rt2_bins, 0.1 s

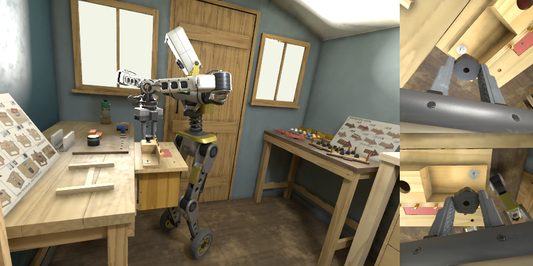R 345 -29 1010, 0 0 -100, -29 -96 0, 36. L 476 190 1010, 0 0 -100, -100 1 0, 36. Base. Camera 940 885 1251, -73 -63 -25, -67 74 10

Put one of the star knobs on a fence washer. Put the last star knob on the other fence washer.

0 127 123 123 128 128 130 194 131 132 118 128 128 128 194 128 128 128
